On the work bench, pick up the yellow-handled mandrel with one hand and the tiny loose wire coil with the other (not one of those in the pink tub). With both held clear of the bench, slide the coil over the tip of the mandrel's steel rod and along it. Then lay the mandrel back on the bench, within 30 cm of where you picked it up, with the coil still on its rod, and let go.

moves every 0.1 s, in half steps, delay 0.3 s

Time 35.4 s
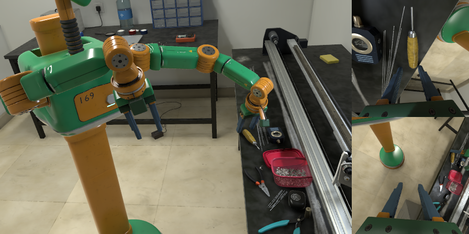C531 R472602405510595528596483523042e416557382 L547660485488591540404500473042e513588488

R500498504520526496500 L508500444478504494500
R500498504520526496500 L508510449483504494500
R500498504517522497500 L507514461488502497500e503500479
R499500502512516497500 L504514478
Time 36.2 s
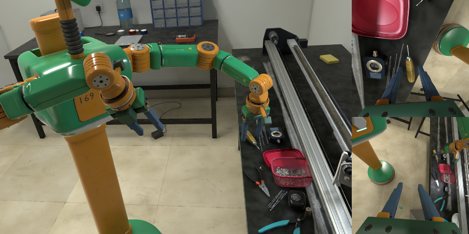C531 R473601406526586544596477486042e407561376 L549660469494598521403500476042e514586488

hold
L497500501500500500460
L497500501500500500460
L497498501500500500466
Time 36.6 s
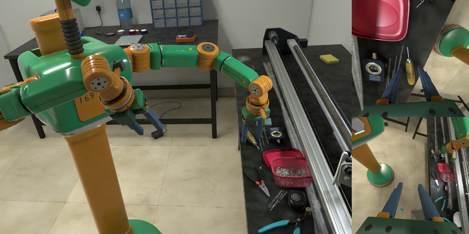C531 R473601406528585545596478483042e406562375 L549661469495598520403500476042e514586488

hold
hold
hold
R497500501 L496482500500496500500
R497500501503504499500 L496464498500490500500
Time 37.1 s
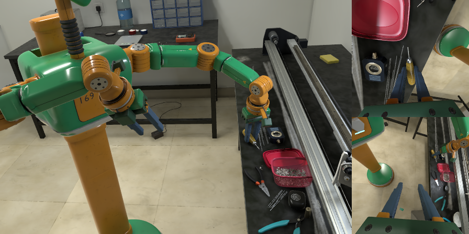C531 R473601406528585545596478483042e406562375 L549661469495598520403500476020e514586488

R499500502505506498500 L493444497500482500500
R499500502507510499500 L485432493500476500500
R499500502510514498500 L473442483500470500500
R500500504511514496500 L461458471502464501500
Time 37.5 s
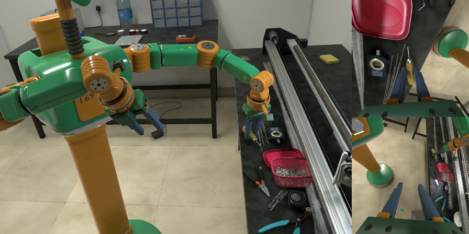C531 R473601407529584545596478481042e406562375 L549656469494598520404500471020e514585488

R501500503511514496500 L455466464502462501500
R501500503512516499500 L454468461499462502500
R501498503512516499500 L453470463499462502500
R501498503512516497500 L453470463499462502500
